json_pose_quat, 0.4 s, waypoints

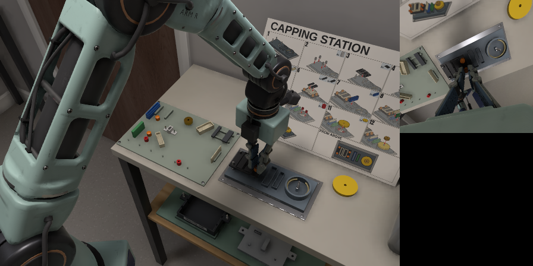R 326 -373 67, 0 1 -100, -70 -71 -1, 12. Base. Camera -205 -255 775, 67 1 -74, -5 -100 -6
{"arm": {"position": [0.326, -0.373, 0.067], "rotation": [0.004, -0.925, 0.381, 0.001], "gripper": 0.012}, "base": [0.000, 0.000, 0.000]}

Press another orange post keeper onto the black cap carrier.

{"arm": {"position": [0.326, -0.373, 0.063], "rotation": [0.004, -0.925, 0.381, 0.003], "gripper": 0.007}}
